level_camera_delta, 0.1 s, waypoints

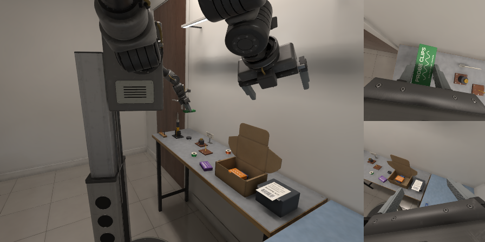R 240 48 484, 59 57 57, 79 -30 -53, 110. L 59 327 1569, 42 88 21, 45 0 -89, 44. Base. Camera 543, 0 26 97, 100 -1 0

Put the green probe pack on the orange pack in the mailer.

R500500500 L513506468500508500490 B500500500
